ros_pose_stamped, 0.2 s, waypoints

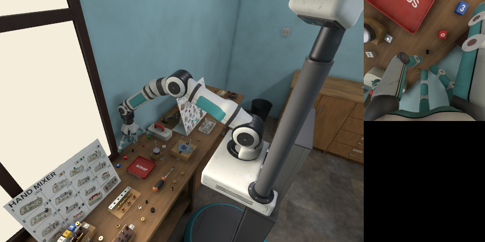R 720 52 102, -1 -1 -100, 97 -26 -1, 25, tips 0 -21 147, 112 -37 129, 12 16 146, -12 16 146, -112 -37 130. Base. Camera -12 688 958, 40 -69 -60, -86 -51 2
pose: {position: {x: 0.7204, y: 0.0518, z: 0.1022}, orientation: {x: -0.793, y: -0.609, z: 0.006, w: 0.001}}
gripper: {position: 0.0247}
thumb: {thumb_x: 0.0000, thumb_y: -0.0206, thumb_z: 0.1467}
index: {index_x: 0.1125, index_y: -0.0370, index_z: 0.1293}
middle: {middle_x: 0.0119, middle_y: 0.0162, middle_z: 0.1462}
ring: {ring_x: -0.0120, ring_y: 0.0163, ring_z: 0.1464}
little: {little_x: -0.1124, little_y: -0.0367, little_z: 0.1296}
base: {forward: 0.0000, left: 0.0000, turn_left: 0.000}

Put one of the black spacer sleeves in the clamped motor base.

pose: {position: {x: 0.7281, y: 0.0558, z: 0.0987}, orientation: {x: -0.790, y: -0.613, z: -0.002, w: -0.001}}
gripper: {position: 0.0249}
thumb: {thumb_x: 0.0000, thumb_y: -0.0206, thumb_z: 0.1461}
index: {index_x: 0.1126, index_y: -0.0372, index_z: 0.1292}
middle: {middle_x: 0.0118, middle_y: 0.0163, middle_z: 0.1458}
ring: {ring_x: -0.0120, ring_y: 0.0164, ring_z: 0.1460}
little: {little_x: -0.1136, little_y: -0.0371, little_z: 0.1284}
base: {forward: 0.0000, left: -0.0001, turn_left: 0.000}
